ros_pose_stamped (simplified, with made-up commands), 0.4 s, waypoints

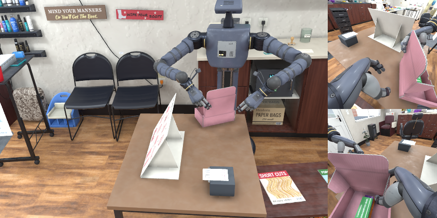R 562 -65 954, -33 53 -78, 90 42 -10, 46, tips 15 17 124, 24 77 126, 7 78 125, -10 42 59, -22 41 54. L 566 138 955, -36 -51 -78, -88 46 11, 50, tips 15 -14 124, 24 -79 125, 6 -80 126, -10 -40 66, -21 -39 60. Base. Camera 2126 163 1828, -83 -27 -49, -27 96 -6
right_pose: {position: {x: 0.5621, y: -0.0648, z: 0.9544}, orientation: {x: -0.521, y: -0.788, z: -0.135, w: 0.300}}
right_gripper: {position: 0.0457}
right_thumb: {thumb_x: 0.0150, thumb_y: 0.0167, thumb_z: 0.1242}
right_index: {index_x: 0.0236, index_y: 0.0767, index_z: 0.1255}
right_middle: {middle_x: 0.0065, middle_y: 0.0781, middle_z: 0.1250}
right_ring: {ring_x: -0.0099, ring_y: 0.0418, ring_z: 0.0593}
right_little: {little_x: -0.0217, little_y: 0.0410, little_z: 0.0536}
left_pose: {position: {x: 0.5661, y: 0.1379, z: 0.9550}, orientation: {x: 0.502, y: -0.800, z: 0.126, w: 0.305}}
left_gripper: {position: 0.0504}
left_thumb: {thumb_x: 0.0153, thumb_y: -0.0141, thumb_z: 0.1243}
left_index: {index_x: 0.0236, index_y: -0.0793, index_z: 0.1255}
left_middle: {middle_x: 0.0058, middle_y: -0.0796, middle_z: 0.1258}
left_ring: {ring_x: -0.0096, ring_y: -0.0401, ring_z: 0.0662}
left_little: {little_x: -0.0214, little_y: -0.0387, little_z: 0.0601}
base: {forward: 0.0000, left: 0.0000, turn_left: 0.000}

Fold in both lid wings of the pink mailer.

right_pose: {position: {x: 0.5705, y: -0.0790, z: 0.9539}, orientation: {x: -0.456, y: -0.838, z: -0.094, w: 0.285}}
right_gripper: {position: 0.0460}
right_thumb: {thumb_x: 0.0150, thumb_y: 0.0157, thumb_z: 0.1242}
right_index: {index_x: 0.0236, index_y: 0.0767, index_z: 0.1245}
right_middle: {middle_x: 0.0065, middle_y: 0.0763, middle_z: 0.1252}
right_ring: {ring_x: -0.0100, ring_y: 0.0408, ring_z: 0.0610}
right_little: {little_x: -0.0207, little_y: 0.0401, little_z: 0.0554}
left_pose: {position: {x: 0.5748, y: 0.1504, z: 0.9553}, orientation: {x: 0.434, y: -0.848, z: 0.087, w: 0.290}}
left_gripper: {position: 0.0500}
left_thumb: {thumb_x: 0.0152, thumb_y: -0.0145, thumb_z: 0.1242}
left_index: {index_x: 0.0236, index_y: -0.0796, index_z: 0.1256}
left_middle: {middle_x: 0.0057, middle_y: -0.0797, middle_z: 0.1258}
left_ring: {ring_x: -0.0097, ring_y: -0.0401, ring_z: 0.0657}
left_little: {little_x: -0.0212, little_y: -0.0386, little_z: 0.0601}
